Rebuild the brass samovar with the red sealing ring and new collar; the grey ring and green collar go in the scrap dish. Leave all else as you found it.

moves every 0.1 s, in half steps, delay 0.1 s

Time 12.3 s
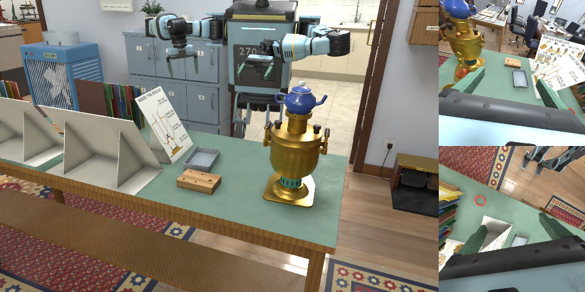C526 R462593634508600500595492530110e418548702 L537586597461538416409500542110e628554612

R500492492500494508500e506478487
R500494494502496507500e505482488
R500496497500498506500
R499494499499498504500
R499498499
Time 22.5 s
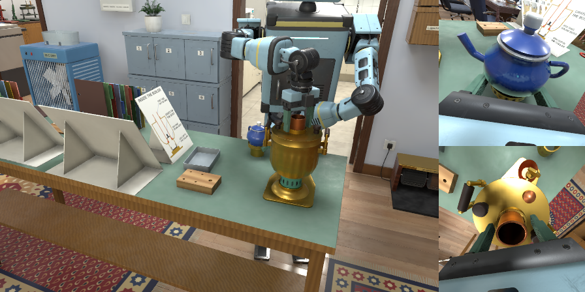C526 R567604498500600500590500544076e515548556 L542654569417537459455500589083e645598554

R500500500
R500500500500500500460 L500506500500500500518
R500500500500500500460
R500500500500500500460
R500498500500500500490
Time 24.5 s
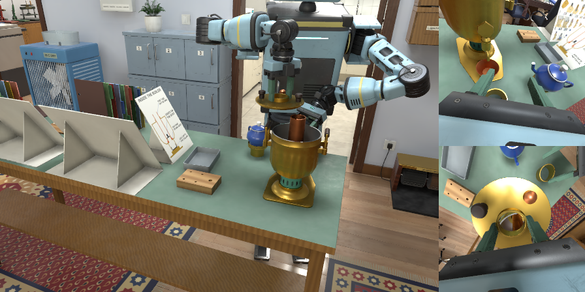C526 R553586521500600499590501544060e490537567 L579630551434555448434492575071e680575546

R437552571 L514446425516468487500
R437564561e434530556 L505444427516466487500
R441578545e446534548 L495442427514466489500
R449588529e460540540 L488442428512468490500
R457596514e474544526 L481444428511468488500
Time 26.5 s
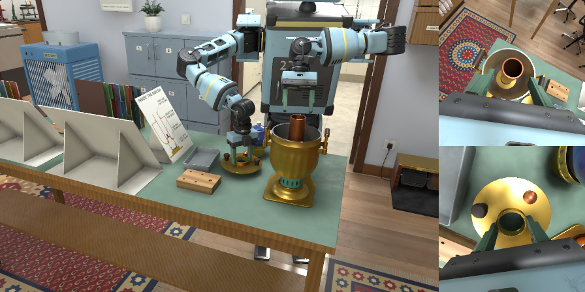C526 R526656536500600500590500544060e472569583 L567592503493579439401500512071e647541541

R501508502 L500516490
R501518502 L500534477
R500522500 L498544468
R500514497 L496540467
R502506499 L496532475
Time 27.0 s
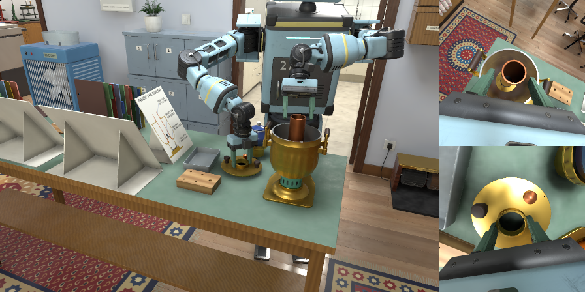C526 R526659536500600500590500544060e473571583 L567599499493579439401500512071e647545541

R501500502 L497522484
L499510493
hold
hold
R500500500500500500516 L500500500500500500460
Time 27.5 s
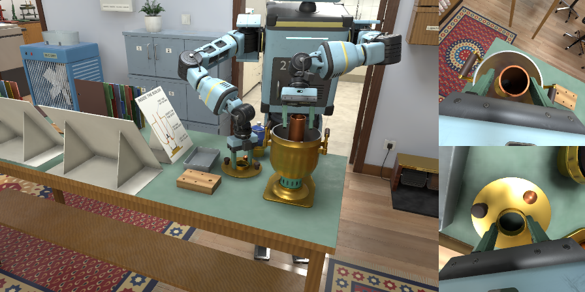C526 R526660536500600500590500544060e473572582 L566604495493579439401500512071e645548541

L500500500500500500460
L500500500500500500460
L500500500500500500460
L500500500500500500490
L500500500500500500490
R500490500 L500488500500500500490
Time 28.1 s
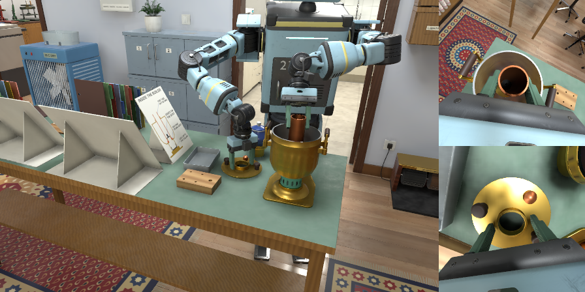C526 R526660536500600500590500544076e473572582 L566604495493579439401500512049e645548541

R500470500 L500466500
R503452500500502500490 L500434500
R506448501500504500500 L501406502e505446506
R511448501500506500500 L501394502e505440509
R517442499500510500500 L500390500e502442512
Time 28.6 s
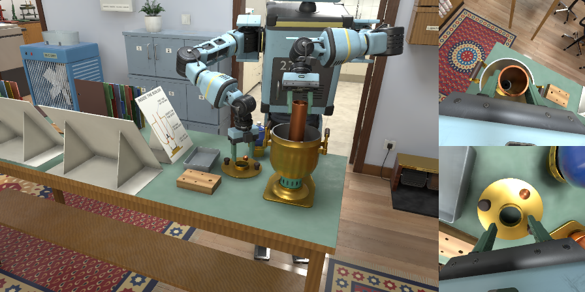C526 R527650536500600500591500543066e471568583 L566589495493579439401500512049e646542541

R524438498502514499500 L500400500e499450511
R529434497502516499500 L500414500e499458511
R532434495501518502500 L503432507498502501500
R535432492501520502500e516466479 L509448521498504501500
R537434491502520499500 L522468544500506500500
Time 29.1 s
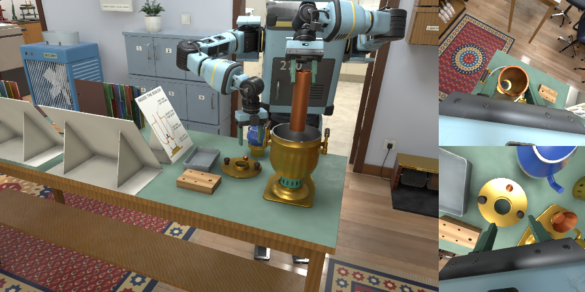C526 R534633535500600500596500529066e472561581 L566566496492579439401500513049e646529544

R538434487502520499500 L538478570500510500500
R539436484500522500500 L552490587500514500500
R541436480500522500500 L562502589500516500500
R541436475500522500500 L567518583500518500500
R543436470500522500500 L569536573500518500500e585512503
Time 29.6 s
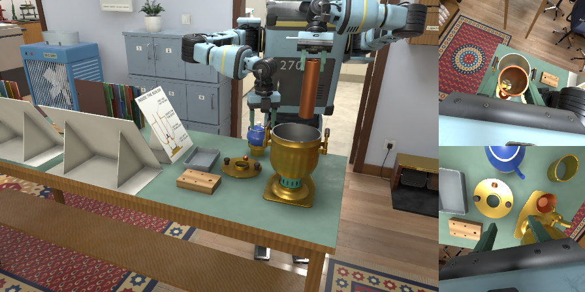C526 R544615531500600500600500509066e478553575 L579563516485579440403500524049e662526545

R547436462502524499500e546464465 L569556557500518500500e585524506
R550440457503526500500 L571570540502518499500e586540508
R554442446500526500500 L564580523502520499500e583552510
R557452434500526500500 L558592505502520499500e578562511
R554466423500526500500 L548598492500518500500e571564515
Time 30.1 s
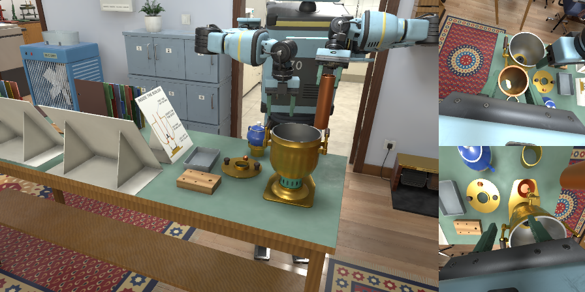C526 R558599520500600500599500486066e492545565 L596581528474579444409500541049e685534546

R552488417500524500500 L540598483500518500500
R539514427498520501500 L532598476502518499500
R524542450498512501500 L527600473502516499500
R509566472497506500500 L520594476499514498500
R501586492 L512584483499512498500
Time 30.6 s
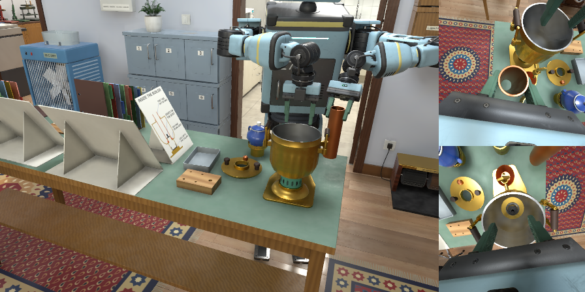C526 R569601502500600501595500468066e512546557 L606608522466579449417500555049e700552551

R499594498 L505568491500508500500
R498586501500500500500e504538499 L502548493500504500500
R500568500 L500528497
R501548502 L500510500
R500530503
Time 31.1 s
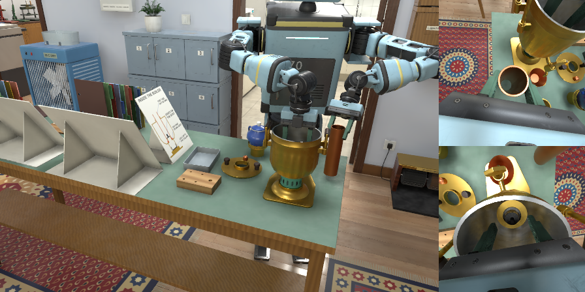C526 R569623502500600500595500468066e514557556 L607623520463579450420500560049e702561553

hold
hold
hold
R497518497 L498510501
R493538495 L498520501
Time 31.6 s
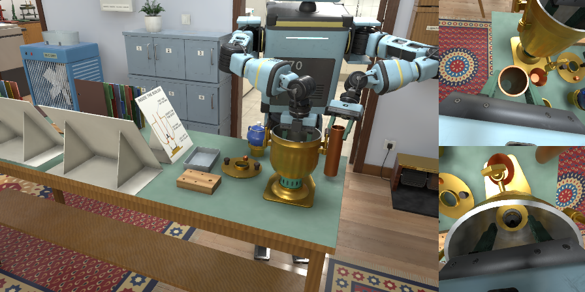C526 R569625502500600500595500468066e514559556 L607623520463579450420500560049e702561553

R495548497 L500522500
R497542497498500501500 L500514500
R498538501
R498534501
R500530500
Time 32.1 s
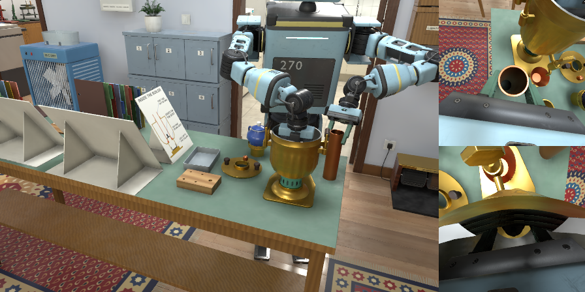C526 R568637501500600500595500468066e516565557 L607627520463579450420500560049e701564553

R501524502500500500484 L500502500500500500523
R501514502
hold
R499502498
R499498498 L501498502
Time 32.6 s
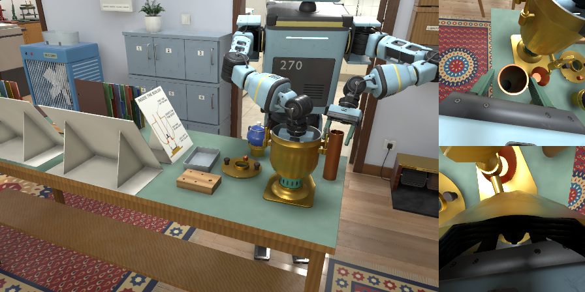C526 R568641501500600500595500468054e517568557 L607627520463578450420500560072e701564553

R499480498500500500494e495482497 L509480511
R499456498e490468498 L519460523
R500428497 L525446534503498500500
R500408497 L523442535508492504460
R500398500 L503446526520476509460
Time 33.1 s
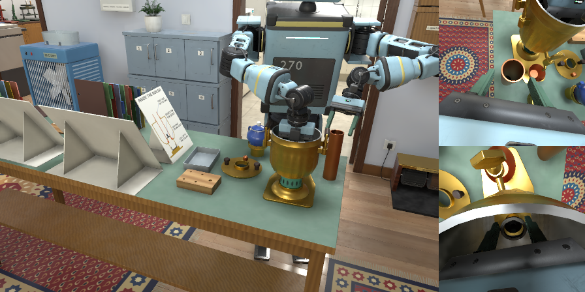C526 R568629501500600500595500468054e515563556 L611618526463579451419499559069e706560555

R500394500 L480452511533458512464
R500398497e496444501 L459460497538448513500e440474461
R499408498e498446501 L448470490541442513500e428478458
R498428501502500499500 L446476487541438513500
R491442505 L447478486539436510500
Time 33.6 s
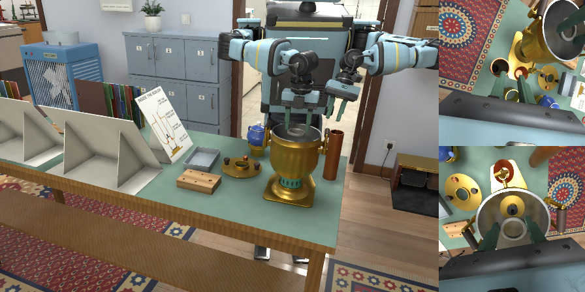C526 R568603501500600500595500468054e513548556 L603607526473589463404477515026e697554549

R465456518 L450482486536434507500
R437466533 L447484486535432505500
R414480546 L446486484532432502500
R405492551500502500500e402490548 L446486484530432499500
R403504552e405496554 L446488484529430497500
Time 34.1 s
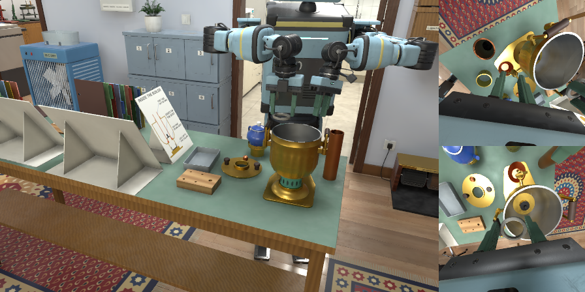C526 R553594509500600500595500468054e499544562 L589603522486597481417478448026e676553541

R405512551e411506559 L445490483526430494500
R405526551503502500500e418514561 L444498481524434491500
R405532551 L442502480519440492500
R408542551500502500500 L459514484513458494500
R412546548 L478518492505478496500
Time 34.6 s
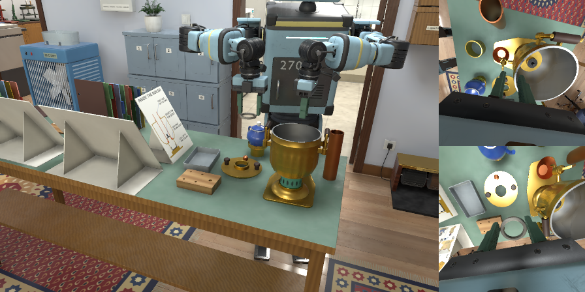C526 R527600522500600500594500466054e476545577 L574602517499600499462498408026e651552540

R417552547500502500500 L493512495500490497500
R418558545501502502500 L499504498
R421564543501502502500e461520563
R425570540e466518560
R429576536498502501500e473522555
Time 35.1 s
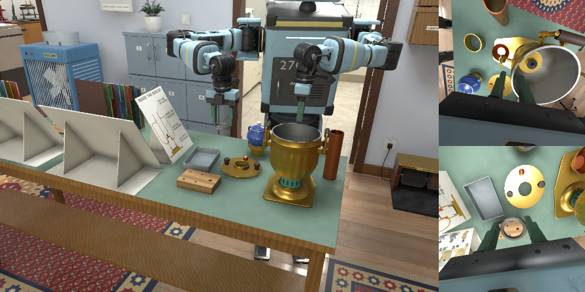C526 R505616534500600500593500464054e461552596 L572604517500600500468500405026e645553541

R434582536
R441588532500502500500
R449590529500502500500
R461586521
R473574514 L500500500
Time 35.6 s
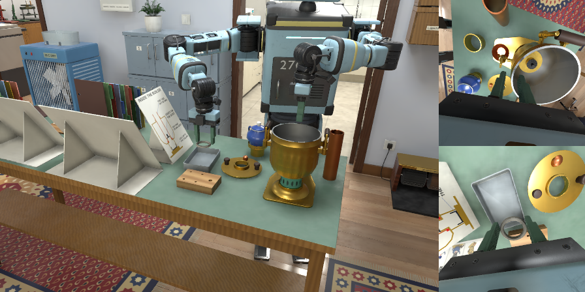C526 R489639542500600500593500463054e455559608 L572604517500600500468500405026e645553541

R485558507
R494540502
R498520501
hold
hold
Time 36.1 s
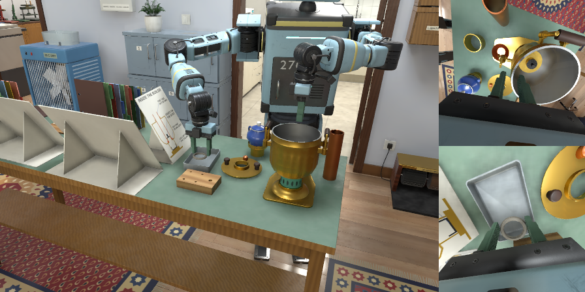C526 R486651543500600500593500463054e456564608 L572604517500600500468500405026e645553541

hold
R496512498 L499522498
R492526496e504504486 L497544497
R495538497 L496556498e499524498
R499540498 L496558498e498524501
R498534501 L499558498e500526503
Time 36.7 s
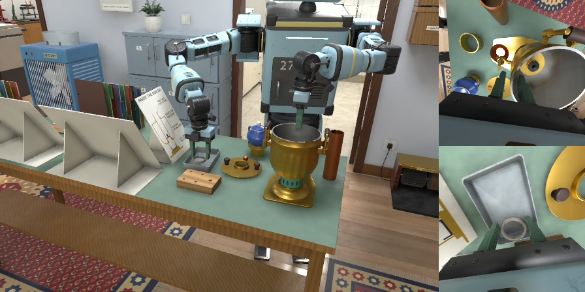C526 R485656543501600500593500463054e456565606 L572612516501600500468500405026e645556541

R500524500 L500556500
R501514502 L500544500
R500504500 L500528500
L501514502
hold
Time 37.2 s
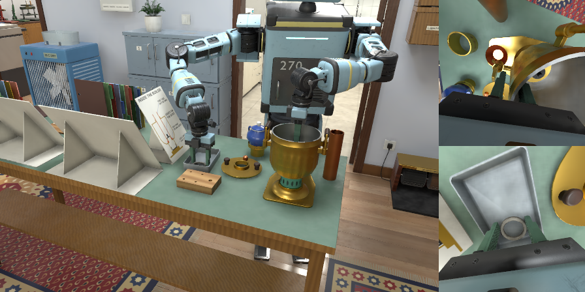C526 R485661543500600500593500463054e457567605 L572624516500600500468500405026e644563541

L500500500
R500500500501502502514 L499500498500500500474
R500500500501502502512
R500500500500500500500 L500500500
hold
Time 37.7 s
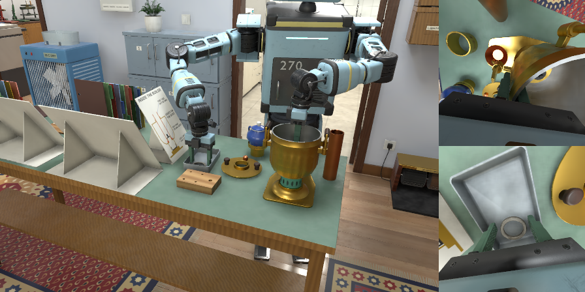C526 R485661543500600501593500462066e458567604 L572625516500600500468500405005e644563541

hold
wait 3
R500496500 L498496501
R500476500 L498476501
R502454499 L500450500
R504446499 L511420491
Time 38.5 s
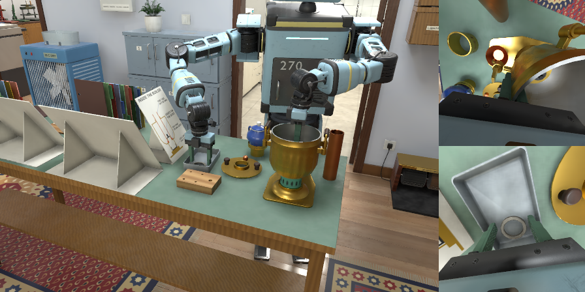C526 R485660543500600500593500463066e457566605 L572625517501600502468502405005e644563541

R512450496500500500524 L524396486
R536460481 L546396478493500503500e551446493
R564468464500502500500 L563406470e562450494
R585476452 L579426462e570460498
R594478447502502499500 L589440457e574470499
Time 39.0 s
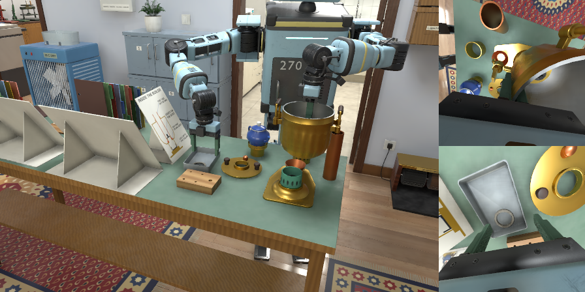C526 R492647538500600500593500462090e458563603 L581602513501600502467503405005e652552540

R597480445502504499500 L596458453e579480503
R597486448500504500500 L599476454e579490506
R595486446 L600484452e577494510
R595486446500504500500 L599484454e571494512
R597488445 L588480460e561492512
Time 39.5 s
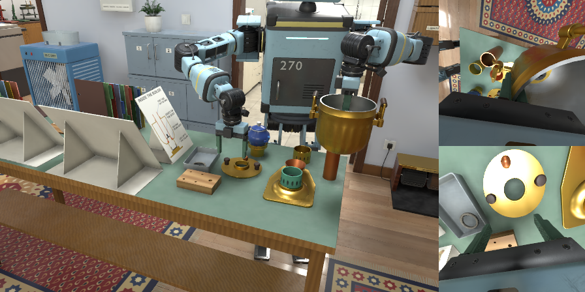C526 R518642524500600500592500460090e471564583 L607594501501600503467503405005e671548541

R597488445500504500500 L573472467e548488512
R595490446 L551470474e534488511
R594490445499502498500 L533472484e523488510
R595492446499502498500 L514480492e515492506
R592494449500504500500 Le511496504
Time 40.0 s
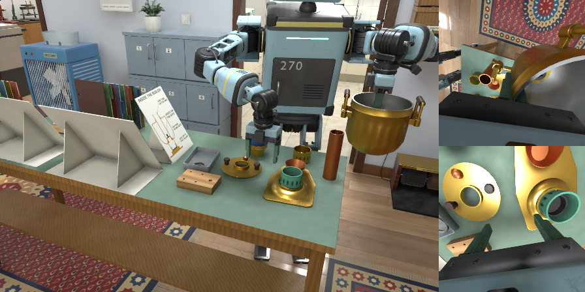C526 R544639509500600501590500457090e493565565 L625590493501600503468503405005e681546543

R583498453 L499494498
R570498459 L499490498491500502500
R549502471497500500500 L497490500490500503500
R530506483
R513504494 L498492501493500503500
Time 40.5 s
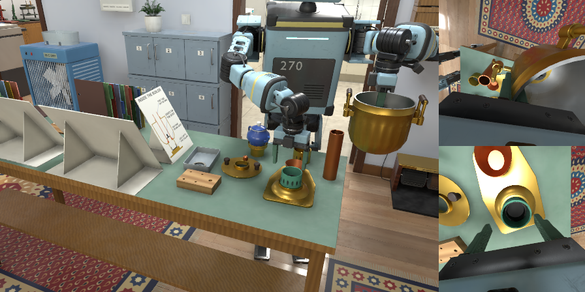C526 R565638498500600501589501455090e516568557 L626590492501600501468501405005e682546543

R504502499
hold
hold
hold
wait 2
R498498504 L497488500
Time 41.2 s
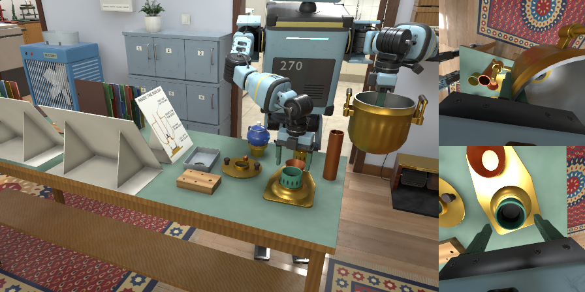C526 R567638496500600500589500455090e519568556 L625590493500600501468501405005e682546543

hold
L497490500491500502500
hold
L500490500
R501508502
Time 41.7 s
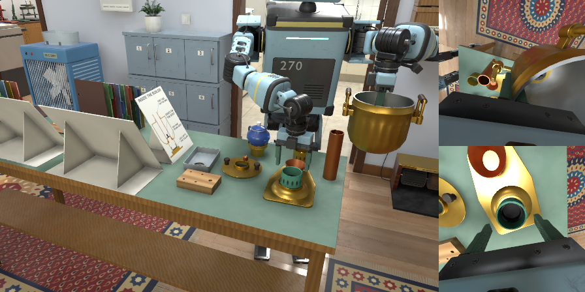C526 R567638497500600500589500455090e518568556 L625590493500600500468500405005e682546543

R501522504e508506501
R501534504e511512501
R500536503
R500536503
R498526501
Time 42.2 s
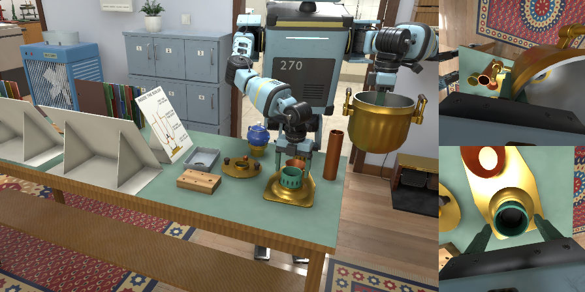C526 R567646497500600500589500455090e520571557 L625590493500600500468500405005e682546544

R498514501
R500506503
hold
hold
R501500502500500500460
R500500503500500500460
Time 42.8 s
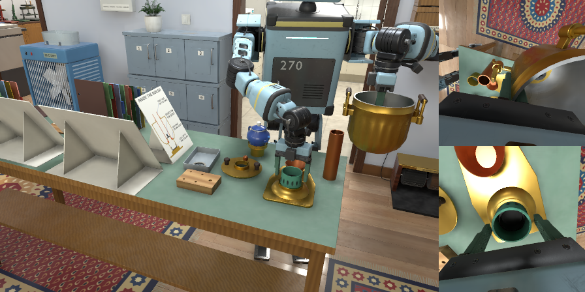C526 R567649497500600500589500455090e521573557 L625590493500600500468500405005e682546544

R500500503500500500460
R498498501500500500460
R498498501500500500490
R498498501500500500490
R500488500500500500490
R501466502
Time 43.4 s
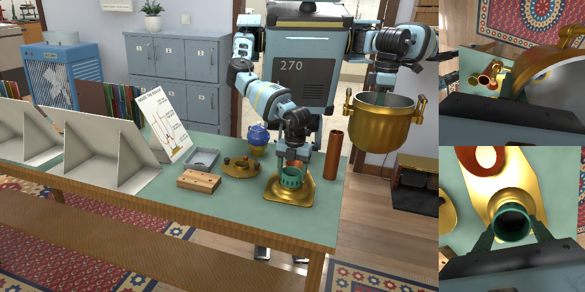C526 R567649497500600500589500455071e521573557 L625590493500600500468500405005e682546544

R501450502
R500444503
R487454513500502500500
R465466530500504500500e441472509
R444476548500508500500
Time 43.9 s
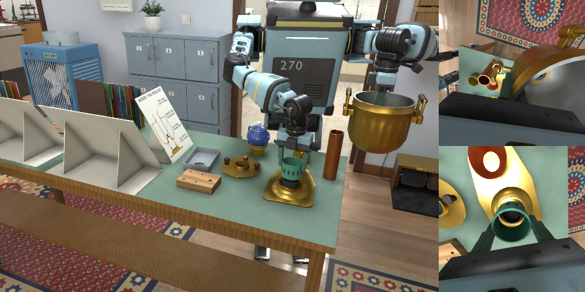C526 R566638498500600500589500455071e517568557 L625590493500600500468500405005e682546544

R427484562500510500500
R420492570502510499500
R417494572502510499500
R416496571502512499500e407486554
R414500569501512502500
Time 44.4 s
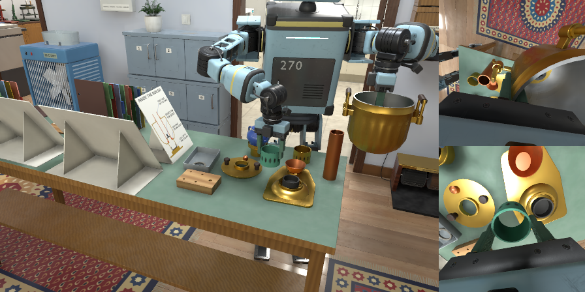C526 R547635513500600500585500447071e491564566 L625590493500600500468500405005e682546544

R414502569501512502500
R416502568500512500500
R416502568502512499500
R414504569503512500500e436490577
R415506566501512502500e442488581
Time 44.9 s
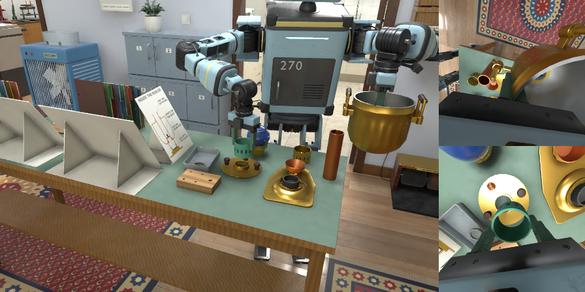C526 R524636531500600500579500438071e469562584 L625590493500600500468500405005e682546544

R415506563500512500500e448492585
R413508565500512500500e454496589
R415512566500510500500e460498591
R422516560500508500500e470498581
R434514548498508501500e478494569
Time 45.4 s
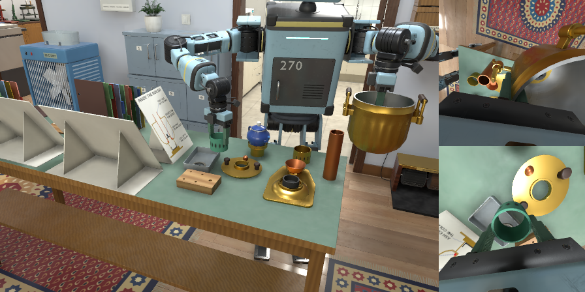C526 R500639548500600500571500430071e455560608 L625590493500600500468500405005e682546544

R450518537501506502500
R468520524
R483514511
R494506505
hold
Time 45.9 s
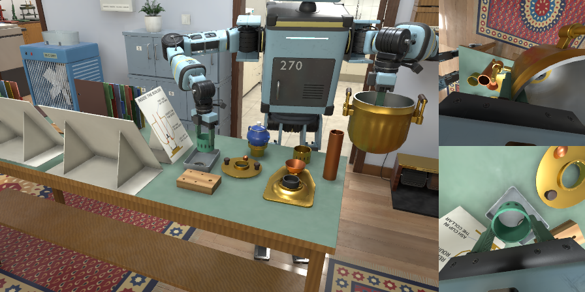C526 R488643556500600501569500427071e452560619 L625590493500600500468500405005e682546544

L500490500
hold
hold
R498512501
R498528501
R498538504
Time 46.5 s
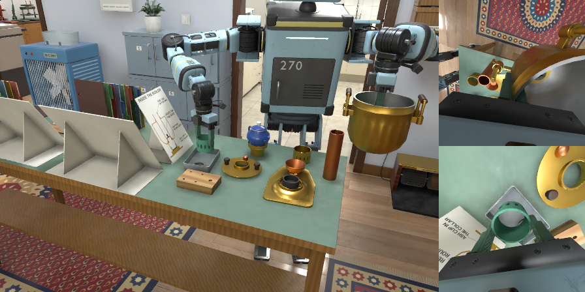C526 R488645556500600500569500427071e452560619 L625590493500600500468500405005e682546544

R497536503
R497530503
R498520501498500501514
R498510501498500501512
hold
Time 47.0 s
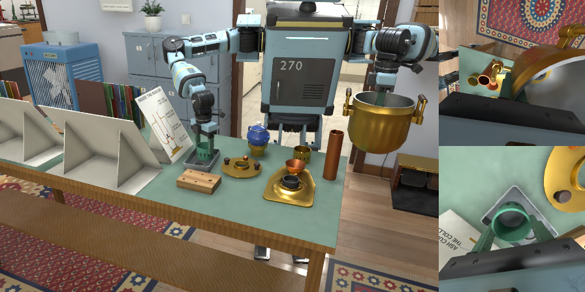C526 R488654556500600500568500427072e453563616 L625590493500600500468500405005e682546544

hold
R500494503
R501474502
R503448500500500500508
R508428501500496500500
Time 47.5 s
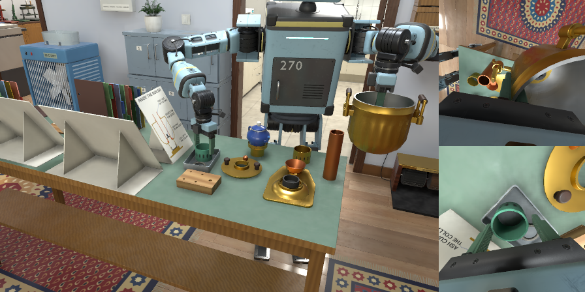C526 R488652556500600500569500427083e453562617 L625590493500600500468500405005e682546544

R515418503502490499500
R535412502502484499500
R555410502499478498500e501476492
R571416502499474498500e506476475
R581426502500474500500
